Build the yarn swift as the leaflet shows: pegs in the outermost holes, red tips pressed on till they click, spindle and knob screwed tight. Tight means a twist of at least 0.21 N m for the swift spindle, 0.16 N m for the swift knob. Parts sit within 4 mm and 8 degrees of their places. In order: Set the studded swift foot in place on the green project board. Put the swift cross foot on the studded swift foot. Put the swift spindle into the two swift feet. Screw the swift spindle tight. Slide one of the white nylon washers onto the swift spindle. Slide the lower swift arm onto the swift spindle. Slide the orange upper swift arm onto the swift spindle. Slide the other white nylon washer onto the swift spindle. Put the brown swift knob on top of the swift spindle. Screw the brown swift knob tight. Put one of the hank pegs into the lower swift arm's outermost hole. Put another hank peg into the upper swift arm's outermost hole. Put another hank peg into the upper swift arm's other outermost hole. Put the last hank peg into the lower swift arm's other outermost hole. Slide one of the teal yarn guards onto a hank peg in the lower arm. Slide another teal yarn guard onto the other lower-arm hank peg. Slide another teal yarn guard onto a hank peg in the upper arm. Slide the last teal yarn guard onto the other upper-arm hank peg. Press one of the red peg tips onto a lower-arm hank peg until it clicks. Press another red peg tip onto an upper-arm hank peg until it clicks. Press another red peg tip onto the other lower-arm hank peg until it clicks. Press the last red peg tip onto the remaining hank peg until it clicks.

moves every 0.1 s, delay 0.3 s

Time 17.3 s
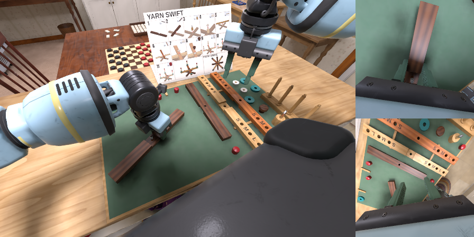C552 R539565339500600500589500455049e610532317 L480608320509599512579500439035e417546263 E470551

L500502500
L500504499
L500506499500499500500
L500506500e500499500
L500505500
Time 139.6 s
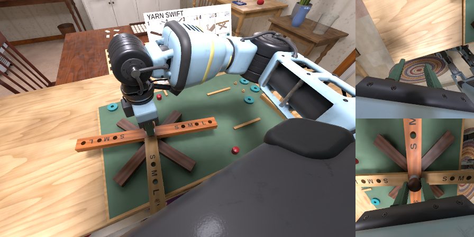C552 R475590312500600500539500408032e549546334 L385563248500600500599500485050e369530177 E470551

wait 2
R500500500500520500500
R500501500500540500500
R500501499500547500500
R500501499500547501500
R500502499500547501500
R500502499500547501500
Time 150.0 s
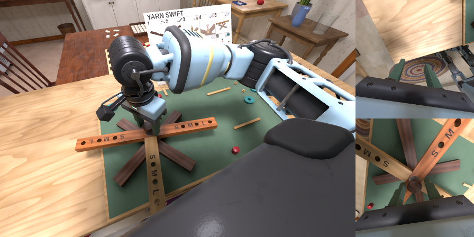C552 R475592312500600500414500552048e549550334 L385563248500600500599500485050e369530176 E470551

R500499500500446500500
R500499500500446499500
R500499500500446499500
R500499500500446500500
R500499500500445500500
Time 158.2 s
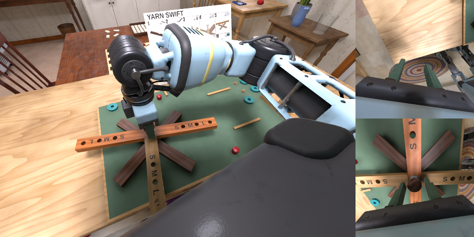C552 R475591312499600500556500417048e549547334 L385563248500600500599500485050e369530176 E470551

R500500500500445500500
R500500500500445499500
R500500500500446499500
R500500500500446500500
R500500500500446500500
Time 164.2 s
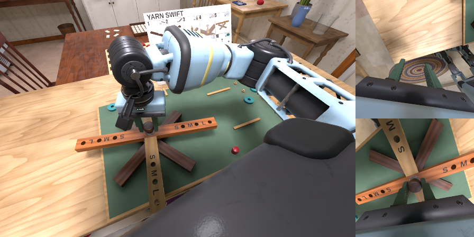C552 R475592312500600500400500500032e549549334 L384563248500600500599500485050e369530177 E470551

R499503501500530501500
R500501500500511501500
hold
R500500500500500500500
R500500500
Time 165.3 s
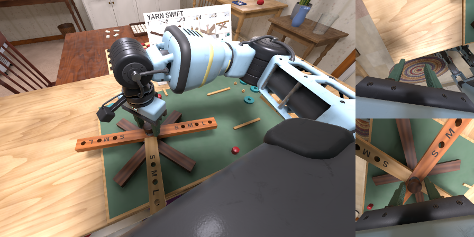C552 R475592312500600500414500552048e549548334 L384563248500600500599500485050e369530177 E470551

R500499500500446499500
R500499500500446500500
R500499500500445500500
R500499500500445500500
R500500500500446500500e499496500
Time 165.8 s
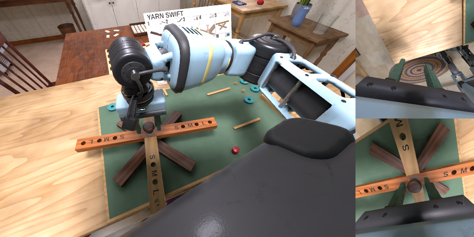C552 R475592312500600500408500460048e549547334 L384563248500600500599500485050e369530177 E470551

R500500500500446500500
R500500500500445500500
R500500500500445500500
R500500500500446500500
R500500500500446499500
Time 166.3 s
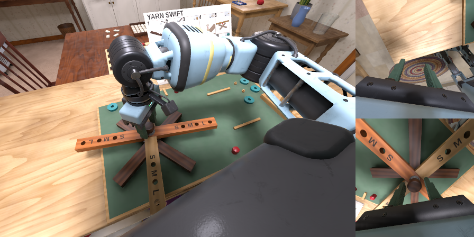C552 R475591312500600500487500401048e550546334 L385563248500600500599500485050e369530176 E470551

R500500500500445499500e499497500
R500500500500445500500
R500500500500446500500
R500500500500446500500
R500500500500446500500
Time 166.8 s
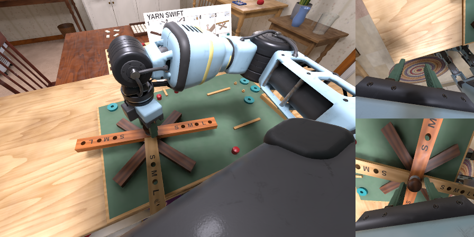C552 R475591312500600500579500438048e550545334 L385563248500600500599500485050e369530177 E470551

R500500500500446499500e499497500
R500500500500445499500
R500500500500445500500
R500500500500446500500
R500500500501446500500
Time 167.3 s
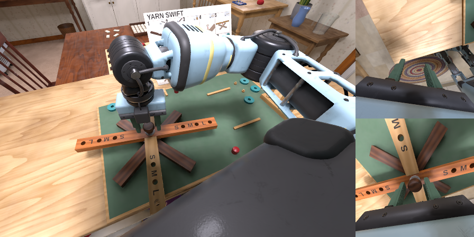C552 R475591312500600500593500536048e549545334 L385563248500600500599500485050e369530177 E470551

R500500500501445500500e500496500
R500500500500445499500
R500500500500449499500
R500500500500469500500
R500500500500489500500
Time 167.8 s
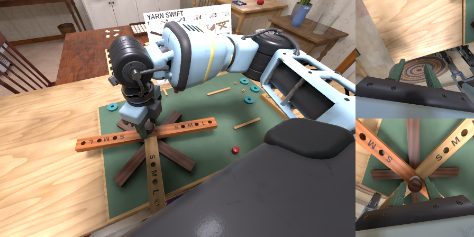C552 R475591312500600500517500599048e550544334 L384563248500600500599500485050e369530177 E470551

hold
R500500500500500500460
R500500500500501500460
R500500500500501500460
R500500500
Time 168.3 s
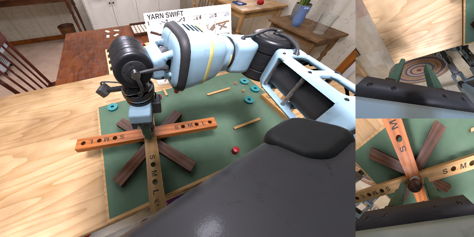C552 R475592312500600500489500599040e550545334 L384563248500600500599500485050e369530177 E470551

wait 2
R500501500500523500500
R500501500500546500500
R500502500500553500500
R500502500500554501500e500500500
R500503500500555501500
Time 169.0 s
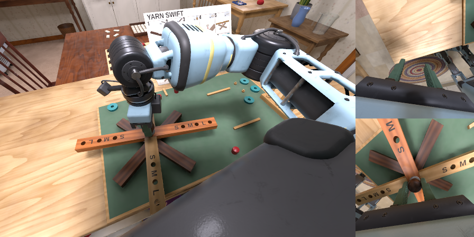C552 R475592312500600500513500599032e550545334 L384563248500600500599500485050e369530177 E470551

R500503500500555500500
R500503500499554500500
R499503500500554501500
R499503499500555501500e500500500
R499503499500554501500
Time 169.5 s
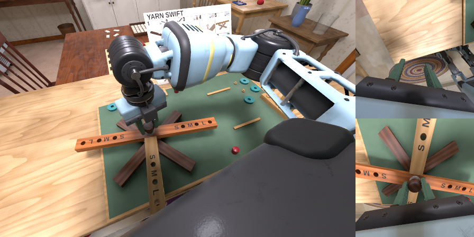C552 R475591312500600501592500540032e549545334 L385562248500600500599500485050e369530177 E470551

R499503499500554501500
R499503500500555501500
R499503500500555502500
R499503500500554502500
R499503500500554501500
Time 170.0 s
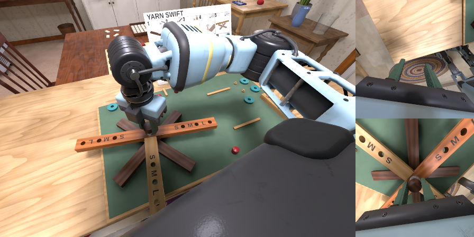C552 R476592312501600501582500442032e549546334 L384563248500600500599500485050e369530177 E470551

R499503500500554501500e500500500
R499503500500555501500
R499503500500555501500
R499503500500554500500
R499503500500554500500
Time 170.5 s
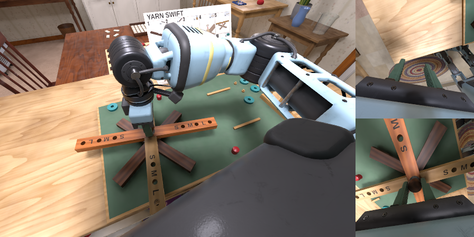C552 R476591312500600500493500400032e550546334 L385562248500600500599500485050e369530177 E470551

R499503500500555501500
R499503500500555501500e501500500
R499503500500554500500
R499503500500552500500
R499503500500539501500
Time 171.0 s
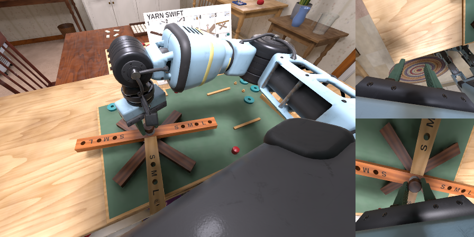C552 R476591312500600500411500455032e549547334 L385562248500600500599500485050e369530177 E470551

R499503500500525501500
R499503500500519501500
R499503500500518501500
R499503500500518500500
R499503500500517500516
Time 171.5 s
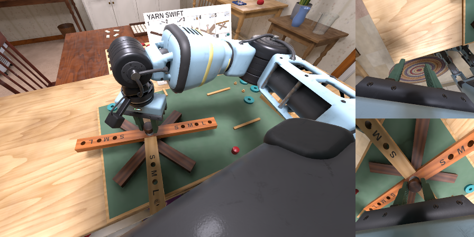C552 R475592312500600500404500527032e549548334 L384563248500600500599500485050e369530177 E470551

R499503500500511501500
hold
hold
hold
hold
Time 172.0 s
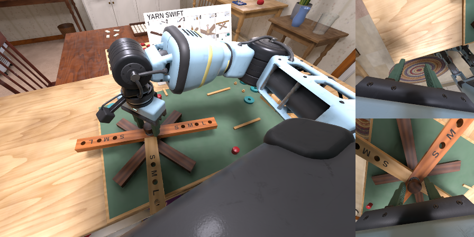C552 R475592312500600500414500552048e549549334 L385563248500600500599500485050e369530176 E470551

R500500501500478500500
R501499500500457499500
R501499500500451499500
R500499500500450500500
R499499500500450500500e502494501
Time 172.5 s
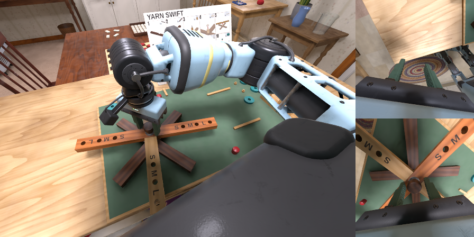C552 R475592312500600500402500522048e549548334 L384563248500600500599500485050e369530176 E470551

R500499500500450500500
R500499500500450499500
R500500500500449499500
R500500500500449500500
R500500500500450500500
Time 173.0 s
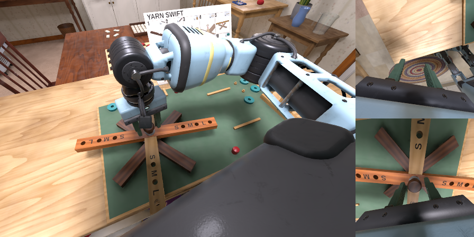C552 R475592312500600500425500434048e549547334 L385562248500600500599500485050e369530177 E470551

R500500500500450500500
R500500500500450500500
R500500500500450500500
R500500500500450500500e500496500
R500500500500450499500
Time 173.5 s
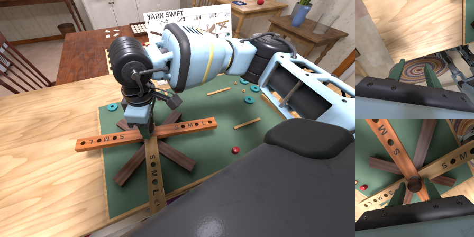C552 R475592312500600500511500401048e550547334 L385562248500600500599500485050e369530176 E470551

R500500500500453499500
R500501500500470500500
R500500500
hold
R500500500500500500460
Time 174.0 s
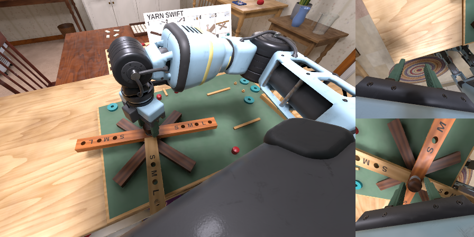C552 R475592312500600500580500440048e550546334 L385563248500600500599500485050e369530177 E470551

R500500500500500500460
R500500500500500500461
hold
hold
hold
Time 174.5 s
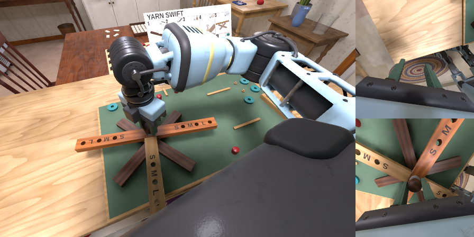C552 R475592312500600500581500442032e550546334 L384563248500600500599500485050e369530177 E470551

R500501500500522500500
R500501500500543500500
R500502500500550500500
R500502500500550500500e500500500
R500503500500550501500
R500503500500551501500
R500503500500551500500
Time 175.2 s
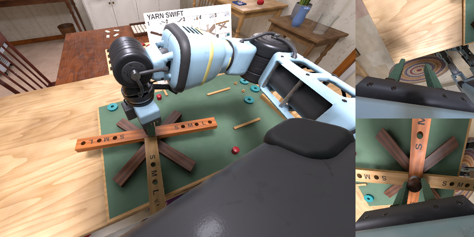C552 R475592312500600500534500406032e549546334 L384563248500600500599500485050e369530177 E470551

R500503500500550500500
R500503500500550501500
R500503500500551501500e501501500
R500500500500496500500
hold
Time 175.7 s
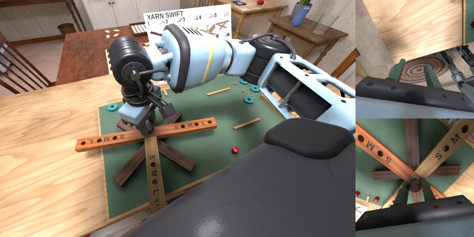C552 R475592312500600500443500418032e549548334 L384563248500600500599500485050e369530177 E470551

hold
hold
hold
R500501500
R500503500500500500500
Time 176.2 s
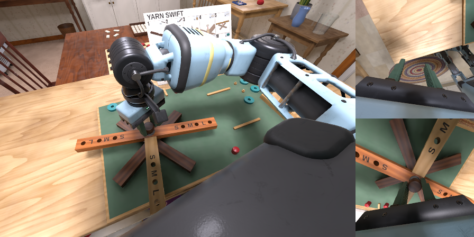C552 R475592312500600501438500422032e549547334 L384563248500600500599500485050e369530177 E470551

R500503500500506500500
R500503500500511500500
R500503500500509500500
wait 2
R500500500500500500500
hold
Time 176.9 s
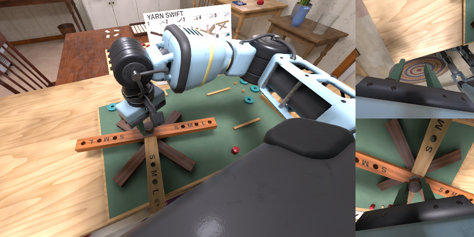C552 R475592312499600501431500428032e549547334 L384563248500600500599500485050e369530177 E470551

hold
hold
R500500500500500500516
hold
hold
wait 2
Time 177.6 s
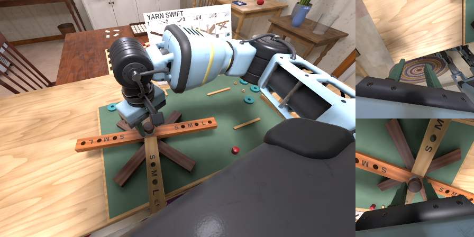C552 R475592312499600501431500428048e549547334 L384563248500600500599500485050e369530177 E470551

hold
R500500500500501500500 L500498500
R500494501e499502498 L500491500e498508506
R500484501500501500500e498499496 L500482500501500500500e498511510
R499478500e498494495 L500479500e499508511
R500480500e498492494 L500481500e500501510
R500487500e500493494 L500487500e502493504
R500497499e500500495 L500496500499500500500e501493501
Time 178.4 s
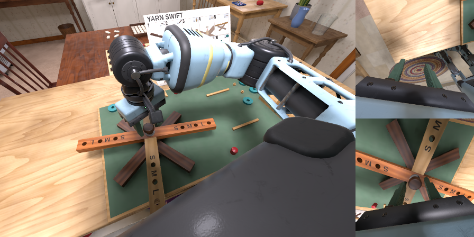C552 R475591313499600501430500429048e548551334 L384561249500600501599501485050e367537181 E470551

Re499504498
hold
R500498501500500500500
hold
R502498501
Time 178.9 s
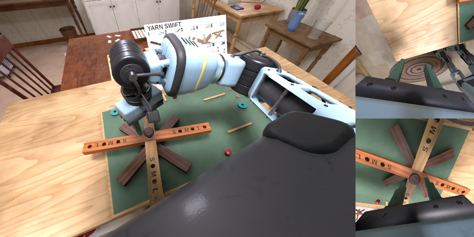C552 R473594315500600501430500429048e547557334 L382564251500600499599500485050e366543184 E470551

R510490504e511485504
R521482509499499499482e522470506
R534483515e538467505
R543489519499499499500e547479502
R547494521498498499500e549492498
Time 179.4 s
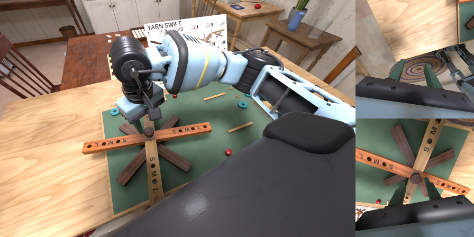C552 R477591317500600501430500429047e552550336 L383564251500600500599500485050e367542184 E470551

R547497521498498498500
R547497521
R547499521499499498500
R547499521498498498500
R547499521
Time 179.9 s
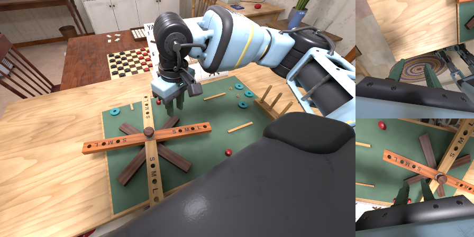C552 R500586328502600498432500427030e578545334 L383564251500600500599500485050e366543184 E470551

R547498521499499499500
R547498521499499498500
R547499521499498498500
R547499522499498498500e531494480
R547499522499499498500
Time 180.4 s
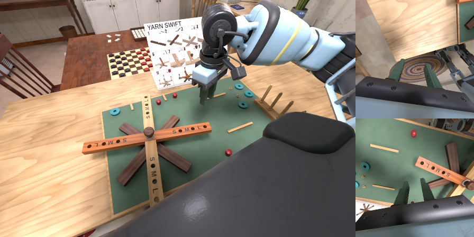C552 R526586340504600496434500425030e600544325 L383564251500600500599500485050e366543184 E470551

R547498521499499499500
R547498521499499499500
R547499521499499498500
R547499521499498498500
R546499521
